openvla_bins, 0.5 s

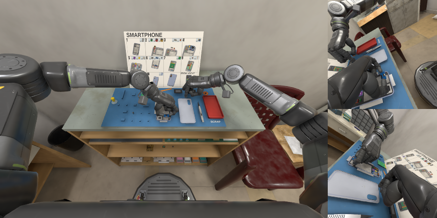R 118 -69 595, -33 50 80, -91 -40 -12, 0, tips 21 45 80, 17 48 124, 6 44 75, -10 40 66, -23 39 60. L 13 33 557, 2 74 68, -100 7 -5, 11, tips 18 -28 107, 17 -65 108, 6 -43 66, -9 -41 59, -21 -41 53. Base. Head 0 50. Camera 494, 0 -61 -79

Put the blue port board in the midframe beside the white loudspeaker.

128 128 128 128 128 128 0 128 128 128 128 128 128 128 128 128 128 128 128 128 128 128 128 134 135 128 128 128 0 128 128 128 128 128 128 128 128 128 128 128 128 128 128 128 128 128 128 128 128
